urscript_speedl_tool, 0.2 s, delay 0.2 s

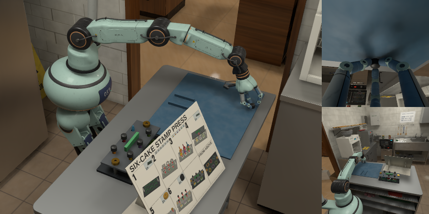R 438 1185 1577, 38 92 -11, 68 -19 71, 20, tips 0 -18 146, 15 9 146, -15 9 146. Base. Camera 1211, 1 61 79, 100 -2 0

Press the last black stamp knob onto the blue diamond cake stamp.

speedl(in_tool([0.004, -0.018, -0.026, 0.00, 0.00, 0.00]), a=5)
rq_move(247)
set_thumb([0.000, 0.000, 0.000])
set_index([0.000, 0.000, 0.000])
set_middle([0.000, 0.000, 0.000])
set_base([0.000, 0.000, 0.00])
